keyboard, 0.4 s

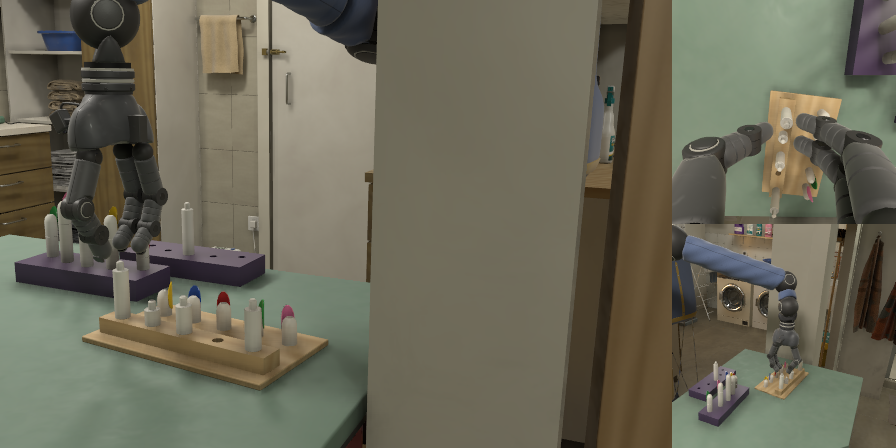R -266 211 839, 0 100 -1, 43 1 90, 26, tips 0 -25 176, 15 24 178, -15 23 178. Camera 341, 0 22 98, 100 -2 0

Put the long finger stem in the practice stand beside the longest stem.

> d1 f20 s1 x4 thumb 0 2 -1 index 0 -3 -1 middle 0 -3 -1
